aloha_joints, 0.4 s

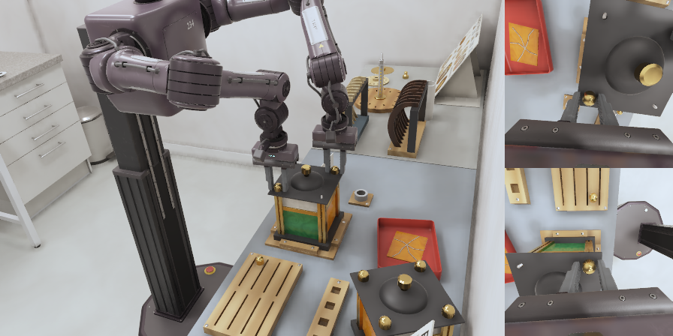R joints 96 22 -115 110 -67 -3 83, 387 -60 187, 0 0 -100, -100 -6 0, 29. L joints 99 13 -121 84 -62 12 -105, 509 60 187, 0 0 -100, -100 -7 0, 29. Torso joints 824. Base. Camera 805 -986 882, -40 75 -53, 91 40 -11
[1.728, 0.230, -2.119, 1.460, -1.075, 0.206, -1.835, 0.26, 1.676, 0.385, -2.007, 1.925, -1.164, -0.044, 1.445, 0.26, 0.824, 0.000, 0.000, 0.000]

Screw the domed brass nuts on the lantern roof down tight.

[1.616, 0.278, -1.951, 1.429, -1.210, 0.091, -0.964, 0.26, 1.776, 0.333, -2.122, 1.944, -1.052, 0.006, 0.540, 0.26, 0.825, 0.000, 0.000, 0.000]
